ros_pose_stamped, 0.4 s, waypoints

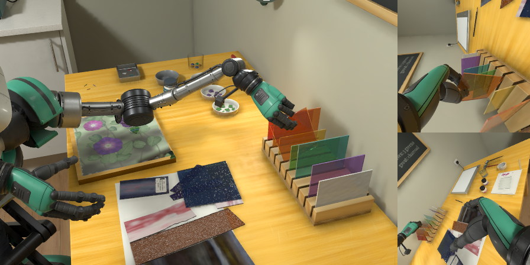R 492 17 275, 33 90 -30, 88 -40 -24, 96, tips 15 -12 123, 21 106 124, 4 106 125, -13 107 122, -28 104 102. L 748 538 181, 64 45 -62, -58 81 -2, 0, tips 14 -40 124, 22 -53 126, 6 -51 125, -10 -43 56, -22 -42 51. Camera 1001 -409 816, -41 71 -57, 87 49 -2
right_pose: {position: {x: 0.4918, y: 0.0169, z: 0.2750}, orientation: {x: -0.715, y: -0.373, z: -0.436, w: 0.399}}
right_gripper: {position: 0.0960}
right_thumb: {thumb_x: 0.0149, thumb_y: -0.0120, thumb_z: 0.1231}
right_index: {index_x: 0.0211, index_y: 0.1056, index_z: 0.1242}
right_middle: {middle_x: 0.0039, middle_y: 0.1063, middle_z: 0.1253}
right_ring: {ring_x: -0.0125, ring_y: 0.1067, ring_z: 0.1216}
right_little: {little_x: -0.0281, little_y: 0.1044, little_z: 0.1022}
left_pose: {position: {x: 0.7483, y: 0.5377, z: 0.1810}, orientation: {x: -0.281, y: 0.856, z: 0.124, w: 0.415}}
left_gripper: {position: 0.0000}
left_thumb: {thumb_x: 0.0144, thumb_y: -0.0398, thumb_z: 0.1241}
left_index: {index_x: 0.0217, index_y: -0.0527, index_z: 0.1256}
left_middle: {middle_x: 0.0058, middle_y: -0.0509, middle_z: 0.1253}
left_ring: {ring_x: -0.0099, ring_y: -0.0431, ring_z: 0.0558}
left_little: {little_x: -0.0217, little_y: -0.0417, little_z: 0.0505}

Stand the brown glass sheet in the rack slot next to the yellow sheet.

right_pose: {position: {x: 0.4916, y: 0.0167, z: 0.2756}, orientation: {x: -0.714, y: -0.373, z: -0.438, w: 0.399}}
left_pose: {position: {x: 0.7479, y: 0.5381, z: 0.1719}, orientation: {x: -0.287, y: 0.854, z: 0.123, w: 0.417}}
left_thumb: {thumb_x: 0.0211, thumb_y: -0.0688, thumb_z: 0.1101}
left_index: {index_x: 0.0200, index_y: -0.0384, index_z: 0.1196}
left_middle: {middle_x: 0.0047, middle_y: -0.0343, middle_z: 0.1143}
left_ring: {ring_x: -0.0102, ring_y: -0.0426, ring_z: 0.0560}
left_little: {little_x: -0.0213, little_y: -0.0417, little_z: 0.0505}
